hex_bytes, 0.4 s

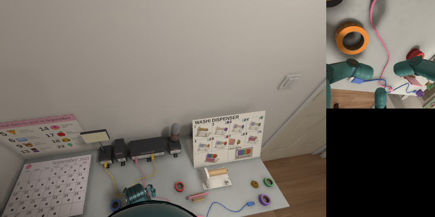R -41 849 174, 48 85 22, 78 -53 34, 36, tips 0 -20 136, 25 15 137, -25 15 137. Base. Camera 913, 0 74 68, 100 0 0

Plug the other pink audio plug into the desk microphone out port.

5F7BB39D28276ADA22DBA80083D7D87AC7D37CA84F7C97C7800800800
